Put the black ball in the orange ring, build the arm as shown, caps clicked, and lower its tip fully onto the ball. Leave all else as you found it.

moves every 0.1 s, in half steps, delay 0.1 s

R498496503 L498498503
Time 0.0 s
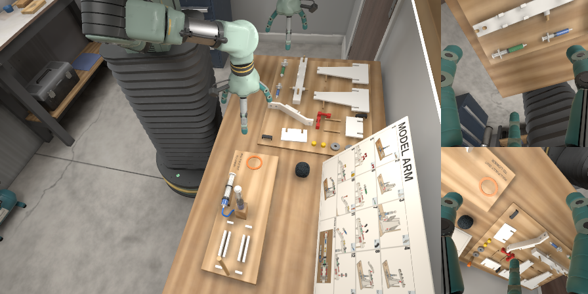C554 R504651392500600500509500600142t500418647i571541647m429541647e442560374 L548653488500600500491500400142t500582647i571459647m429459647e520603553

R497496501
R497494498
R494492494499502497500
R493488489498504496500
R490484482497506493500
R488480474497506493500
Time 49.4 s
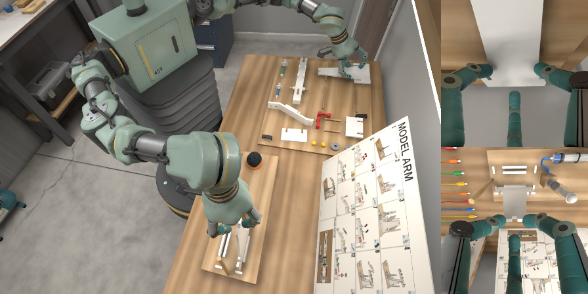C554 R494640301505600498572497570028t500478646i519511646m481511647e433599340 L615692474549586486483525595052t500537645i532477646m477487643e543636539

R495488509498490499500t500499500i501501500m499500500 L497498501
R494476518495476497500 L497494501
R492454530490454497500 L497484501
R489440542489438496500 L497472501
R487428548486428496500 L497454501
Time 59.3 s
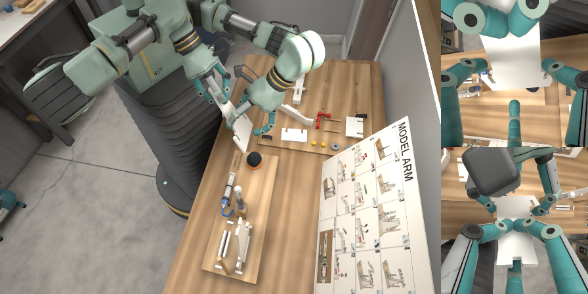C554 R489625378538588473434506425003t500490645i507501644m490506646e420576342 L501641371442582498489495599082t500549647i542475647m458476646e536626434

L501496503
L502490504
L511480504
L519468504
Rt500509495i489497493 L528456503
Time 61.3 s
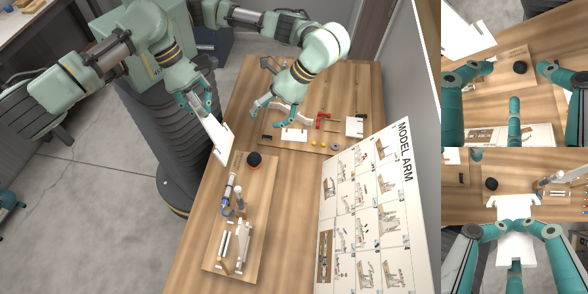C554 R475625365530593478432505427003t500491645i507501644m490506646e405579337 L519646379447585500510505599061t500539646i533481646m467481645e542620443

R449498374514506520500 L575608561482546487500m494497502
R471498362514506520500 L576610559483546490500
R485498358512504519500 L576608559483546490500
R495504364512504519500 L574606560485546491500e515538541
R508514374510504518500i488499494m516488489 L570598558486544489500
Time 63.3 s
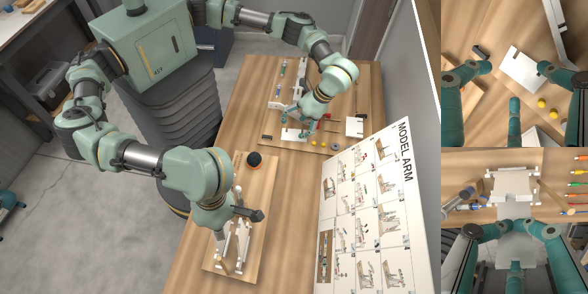C554 R483652304494600500426496433003t500491645i507502644m490506646e422595335 L546684400462592508563519575069t500543646i537479646m463479647e551634464

hold
hold
R496496502
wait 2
R498504508497500501500
R498512511493498503500
R500518512492496505500
R500518512492496505500
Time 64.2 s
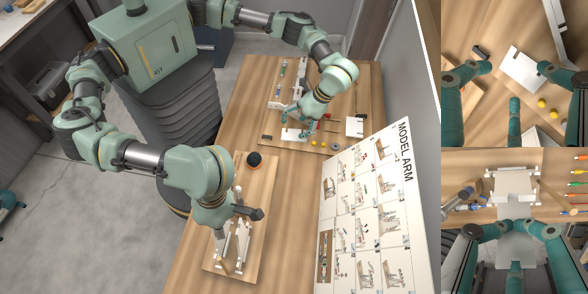C554 R483653305493600498426494433003t500491645i507502644m490506646e422596335 L546684400462592508563519575069t500543646i537479646m463479647e551634464

R499516509
R499516506i488501495
R496514502
R498512503
R497508505
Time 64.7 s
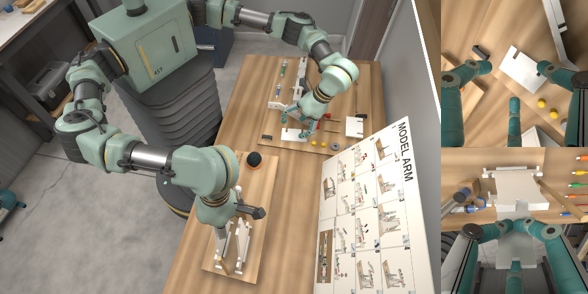C554 R483657305492600495427491432003t500491645i507502644m490506646e422597334 L546684400462592508563519575069t500543646i537479646m463479647e551634464

R499502509
R499498509
R499498509
R498500503503500499500
R496502495508500498500
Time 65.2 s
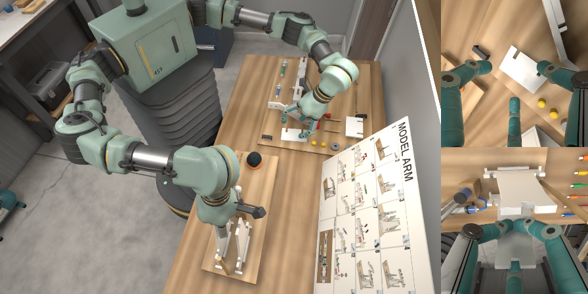C554 R483658306492600495428491432003t500491645i507502644m489506646e421598334 L546684400462592508563519575069t500543646i537479646m463479647e551634464

R494504490511500497500
R493506489511500497500
R494506494
R497506498
R496504502497500501500
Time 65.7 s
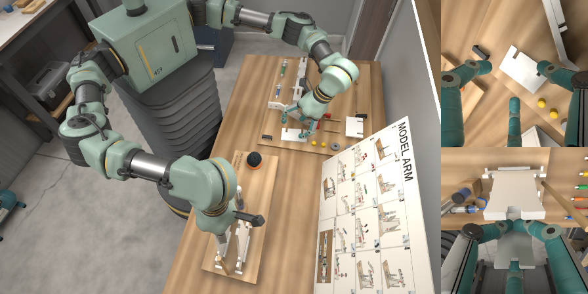C554 R483660304493600502427496431003t500491645i507502644m489506646e422600334 L546684400462592508563519575069t500543646i537479646m463479647e551634464

R498502503
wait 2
R498500503t500507496i491501496m513491492
Rt500502499i497500499m504497498
Rt500499500i501500500m499500500
Rt500498500i502501500m498501500
Rt500497500i503502500m498501500
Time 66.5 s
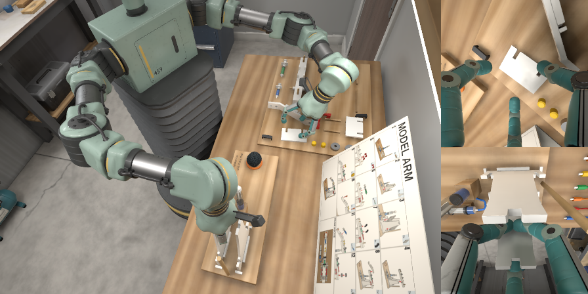C554 R483660304493600500427495431004t500490645i507502644m488507647e422600334 L546684400462592508563519575069t500543646i537479646m463479647e551634464

Rt500496500i504503500m497502499
Rt500490501i509507501m493504499
Ri509507502m494503500
R496496502t500494501
hold
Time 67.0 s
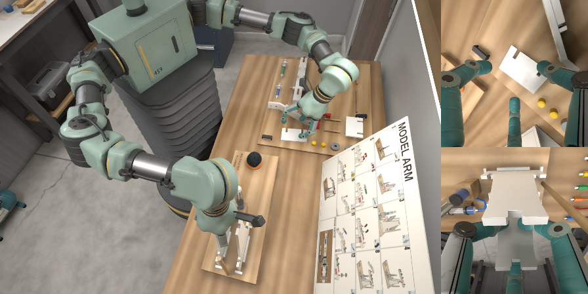C554 R483661304493600501428495431024t500480646i516509645m482510646e422600334 L546684400462592508563519575069t500543646i537479646m463479647e551634464

Rt500499501i502502501
hold
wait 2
R498492503
R498484503
R498474503
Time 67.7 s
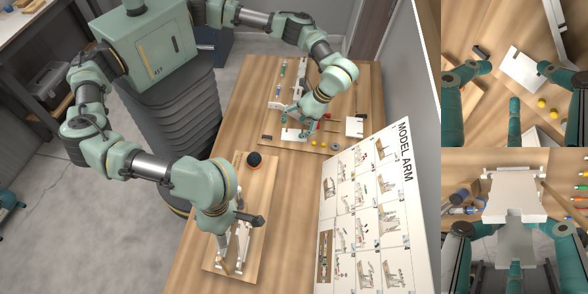C554 R483660304493600501427495431027t500478647i519511646m481511647e422600334 L546684400462592508563519575069t500543646i537479646m463479647e551634464

R498462503
R496446502
R496432502
R496424502
R498424503
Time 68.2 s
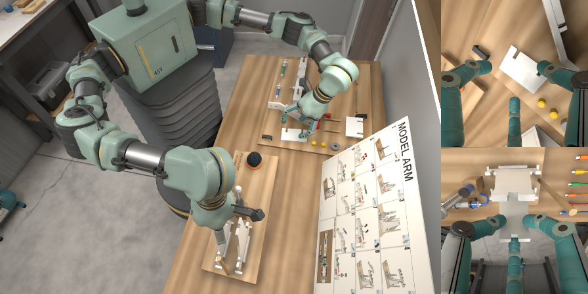C554 R483650304493600500427495431027t500478647i519511646m481511647e423595335 L546684400462592508563519575069t500543646i537479646m463479647e551634464

R498436503
R498452503
R498470503
hold
hold
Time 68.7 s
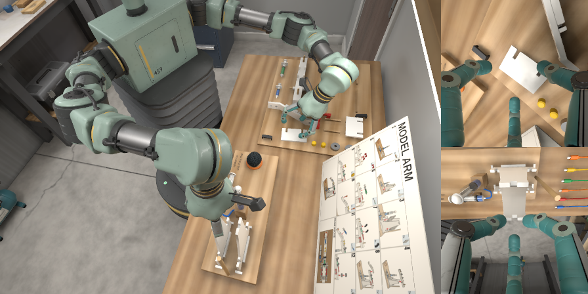C554 R483639304493600500428495431027t500478647i519511646m481511647e425588339 L546684400462592508563519575069t500543646i537479646m463479647e551634464

hold
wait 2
B502496500
B508486501
B515474502
L494498490 B519469503
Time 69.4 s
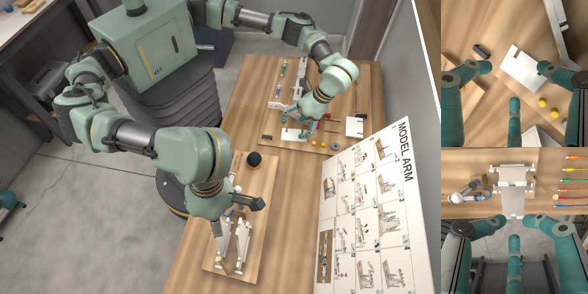C554 R483638303493600500428495431027t500478647i519511646m481511647e425588337 L546684399462592508563520575069t500543646i537479646m463479647e550634462

B516474502
L498496499500500500500 B509486500
hold
L503494525
hold
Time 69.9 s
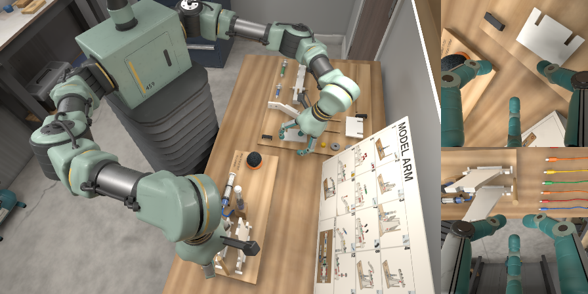C554 R480640289493600501428496431027t500478647i519511646m481511647e422587325 L543684386462592509563519576069t500543646i537479646m463479647e548634452

hold
hold
hold
hold
hold
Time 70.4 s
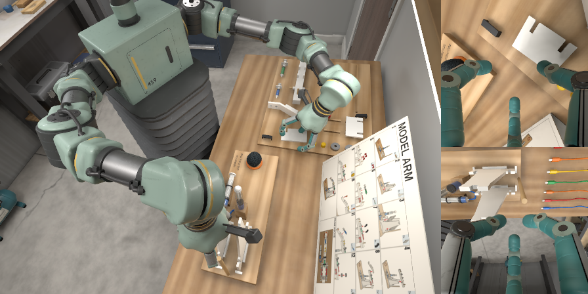C554 R480640290493600501428495431027t500478647i519511646m481511647e423588325 L543684386462592508562519576069t500543646i537479646m463479647e548634450

hold
hold
hold
hold
L500498512
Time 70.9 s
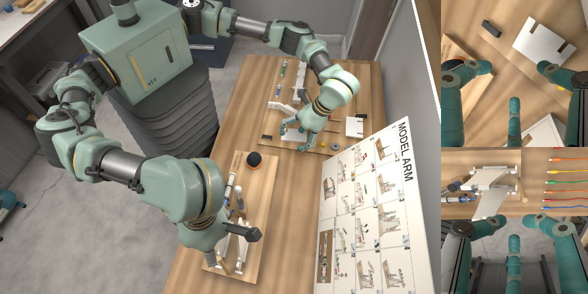C554 R480639291493600500428495431027t500478647i519511646m481511647e423588325 L543684387462592508562519576069t500543646i537479646m463479647e548634451

L502496527
R497496505 L509496552
L514496567
R497496505 L515498565
L510498550
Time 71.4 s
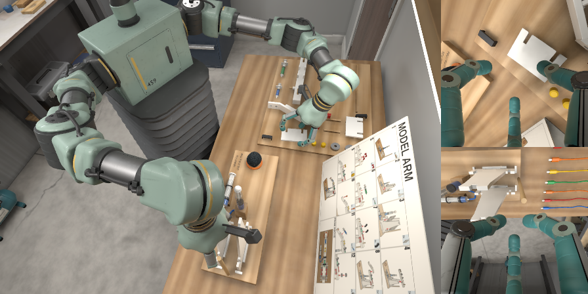C554 R480639291493600500428495431027t500478647i519511646m481511647e423588325 L545684394462592508562519576069t500543646i537479646m463479647e550634458

L504498528
hold
hold
hold
hold
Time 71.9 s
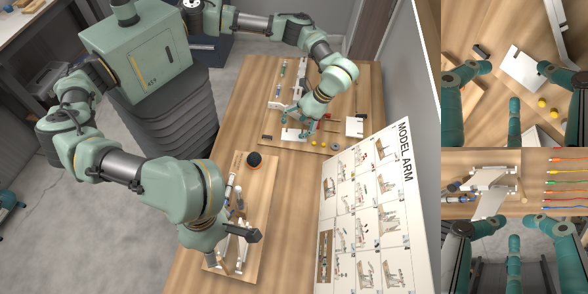C554 R480639291493600500428495431027t500478647i519511646m481511647e423588325 L546684400462592508562519576069t500543646i537479646m463479647e551634464

L496502502500502500500
L493508503
L488520504
L484528504
L483534506499500502500
